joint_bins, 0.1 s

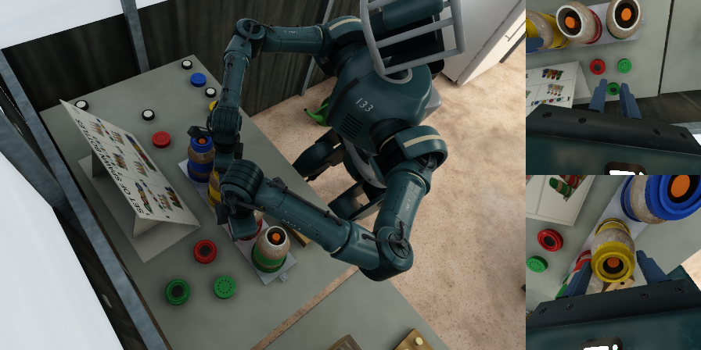R joints 100 2 -94 72 101 -90 -91, 478 52 170, -1 0 -100, -33 -94 1, 76. L joints 108 45 -88 81 101 -107 38, 509 276 282, 0 0 -100, 0 100 0, 23. Torso joints 352. Base. Camera 616 550 996, -24 -47 -85, -95 28 12

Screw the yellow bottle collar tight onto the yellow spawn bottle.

125 129 132 128 124 126 85 176 128 128 128 128 128 128 128 53 128 128 128 128
